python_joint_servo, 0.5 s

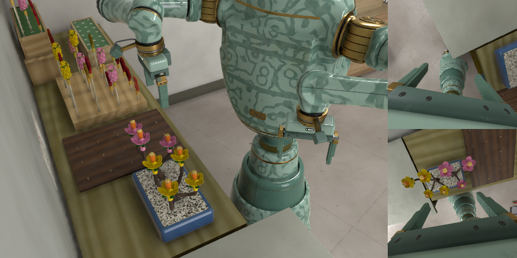R joints 105 39 -82 109 147 -125 145, 421 -157 390, 0 0 -100, -48 -88 0, 110. L joints 107 60 -108 143 -122 97 -103, 294 222 261, 0 0 -100, 41 -91 0, 110. Torso joints 387. Base. Camera 1011 473 949, -59 -51 -63, -62 79 -6
right.servo_j([1.840, 0.683, -1.440, 1.904, 2.563, -2.188, 2.525])
right.gripper.move(0.110)
left.servo_j([1.869, 1.049, -1.883, 2.500, -2.123, 1.698, -1.799])
left.gripper.move(0.110)
torso.move(0.387)
base.move(0.000, 0.000, 0.000)

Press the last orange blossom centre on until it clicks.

right.servo_j([1.850, 0.683, -1.450, 1.908, 2.570, -2.179, 2.523])
left.servo_j([1.871, 1.050, -1.882, 2.501, -2.122, 1.699, -1.799])
